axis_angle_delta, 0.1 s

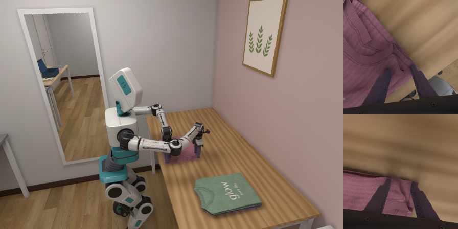R 578 -160 19, 0 7 -100, -7 -99 -7, 50. L 345 -143 21, 4 6 -100, -61 -79 -7, 50. Base. Camera -15 -1469 1050, 26 87 -43, 95 -30 -3

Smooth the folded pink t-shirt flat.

right position: -0.1 0.0 -0.5; rotation: 0.37 0.92 -0.11 0.2
left position: 0.0 0.0 -0.2; rotation: 0.24 0.94 -0.25 0.1
base: 0.0 0.0 0.0
